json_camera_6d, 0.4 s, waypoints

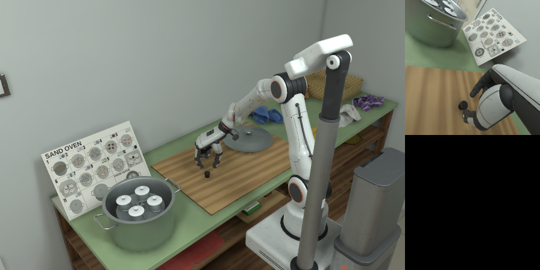R 25 140 1770, 3 85 52, -100 3 0, 23, tips 21 35 176, 22 97 178, 9 62 105, -14 57 94, -31 55 85. Base. Camera 1110, -2 -86 -51
{"arm": {"position": [0.025, 0.140, 1.770], "rotation": [0.016, 0.519, -0.855, -1.000, 0.030, 0.000], "gripper": 0.023, "thumb": [0.021, 0.035, 0.176], "index": [0.022, 0.097, 0.178], "middle": [0.009, 0.062, 0.105], "ring": [-0.014, 0.057, 0.094], "little": [-0.031, 0.055, 0.085]}, "base": [0.000, 0.000, 0.000]}

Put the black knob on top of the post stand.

{"arm": {"position": [0.024, 0.184, 1.795], "rotation": [0.016, 0.518, -0.855, -1.000, 0.031, 0.000], "gripper": 0.023, "thumb": [0.021, 0.035, 0.176], "index": [0.022, 0.097, 0.178], "middle": [0.009, 0.062, 0.105], "ring": [-0.014, 0.058, 0.094], "little": [-0.030, 0.055, 0.085]}, "base": [0.000, 0.000, 0.000]}
